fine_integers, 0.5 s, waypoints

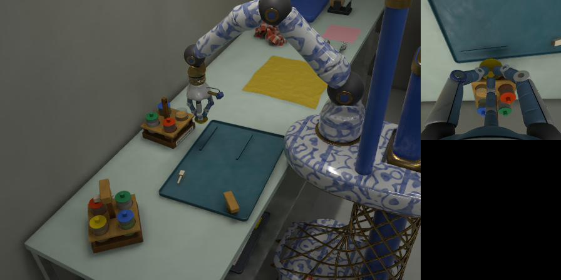R 548 96 952, 0 -1 -100, 53 85 0, 9, tips 0 -12 146, 10 6 146, -11 7 146. Base. Camera -196 1207 1927, 42 -65 -63, -87 -49 -7
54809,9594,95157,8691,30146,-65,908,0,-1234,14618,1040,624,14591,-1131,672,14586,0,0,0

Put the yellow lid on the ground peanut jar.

64606,6106,96322,8299,30328,-41,0,0,-633,14320,241,123,14091,-331,173,14186,-1,11,-1
